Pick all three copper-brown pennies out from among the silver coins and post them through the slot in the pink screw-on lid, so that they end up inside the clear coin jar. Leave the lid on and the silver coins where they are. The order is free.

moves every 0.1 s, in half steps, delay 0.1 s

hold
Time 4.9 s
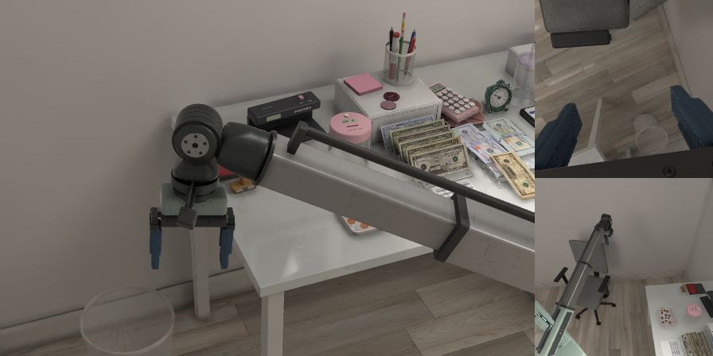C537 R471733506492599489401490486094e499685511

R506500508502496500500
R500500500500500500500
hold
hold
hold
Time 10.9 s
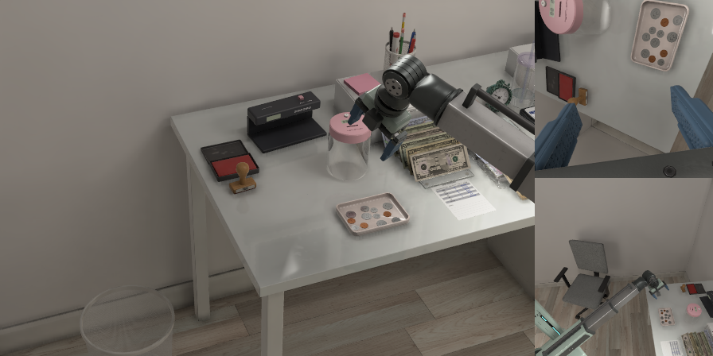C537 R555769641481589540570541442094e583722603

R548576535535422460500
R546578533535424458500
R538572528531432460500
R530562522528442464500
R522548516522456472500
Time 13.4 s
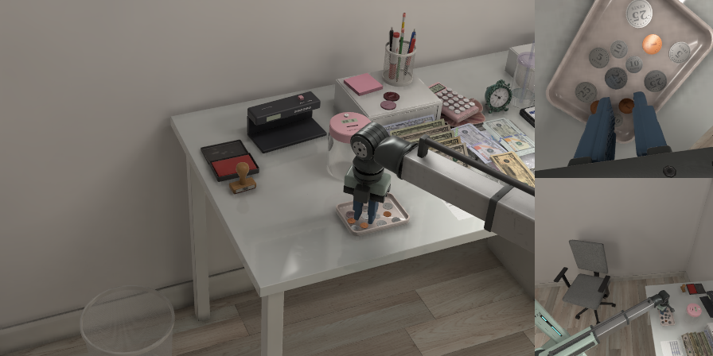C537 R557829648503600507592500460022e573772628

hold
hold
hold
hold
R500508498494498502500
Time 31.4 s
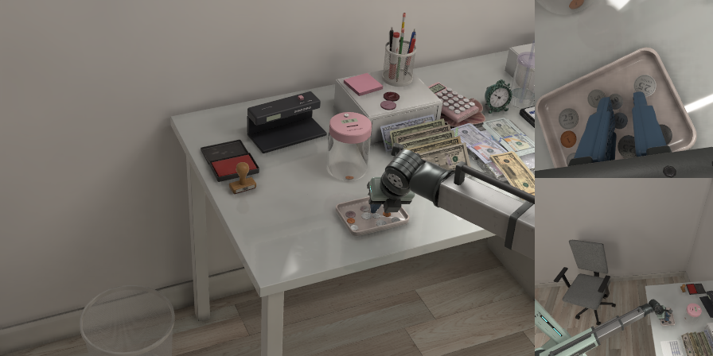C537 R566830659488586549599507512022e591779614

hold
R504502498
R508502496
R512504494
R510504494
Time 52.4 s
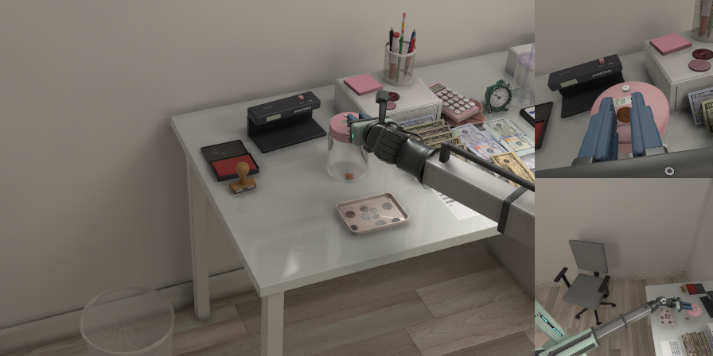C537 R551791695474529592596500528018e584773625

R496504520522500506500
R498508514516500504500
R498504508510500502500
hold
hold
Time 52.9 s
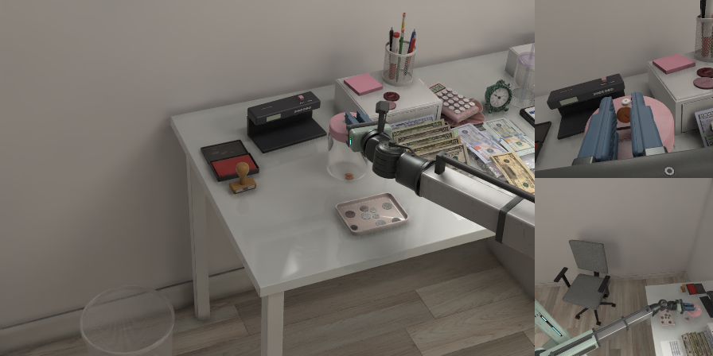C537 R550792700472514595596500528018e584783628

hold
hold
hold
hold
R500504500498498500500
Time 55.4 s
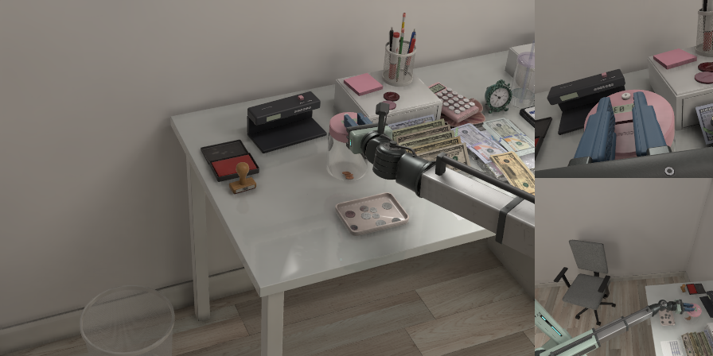C537 R550793699472517594596500529022e585783627

R510452476470500490540
R510448464460500489540
R511452454452500487540
R513458444452500487540
R515466440454500487540
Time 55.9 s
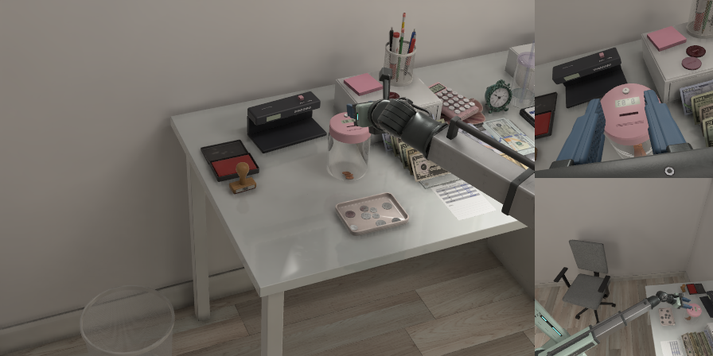C537 R554780690475550583596500528047e586757625

R515476444464500488540
R513482450474498492533
R510492468486500496500
hold
R500500500498500500500
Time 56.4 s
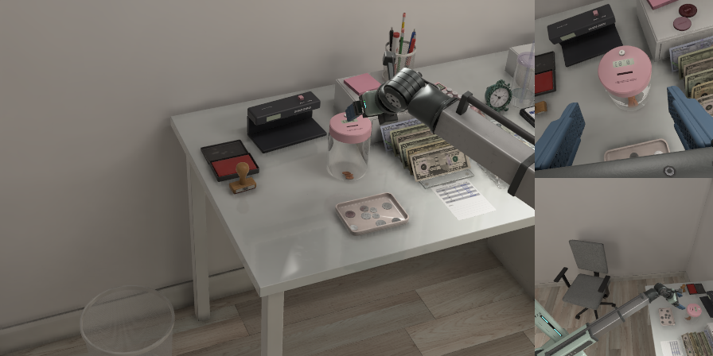C537 R557775677480571568596500529092e587739621

hold
hold
hold
hold
hold
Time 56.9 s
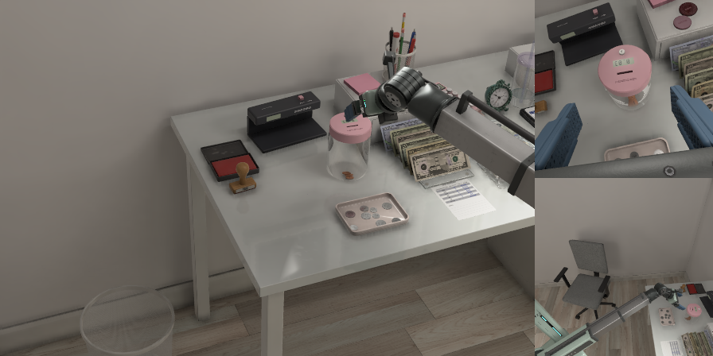C537 R557775677479571567596500529094e587738622

hold
hold
hold
hold
hold
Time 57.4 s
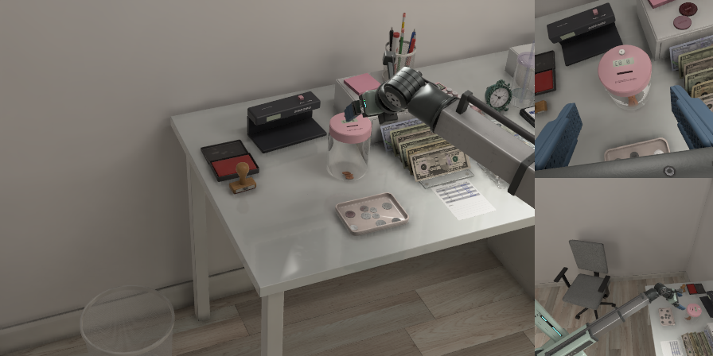C537 R557775677479571567596500529094e587738622

hold
hold
hold
hold
hold
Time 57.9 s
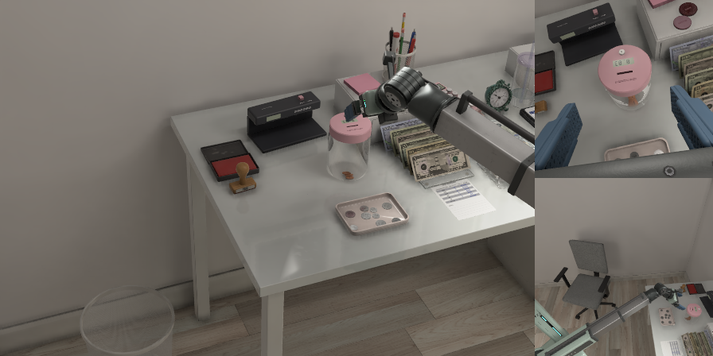C537 R557775677479571567596500529094e587738622

done
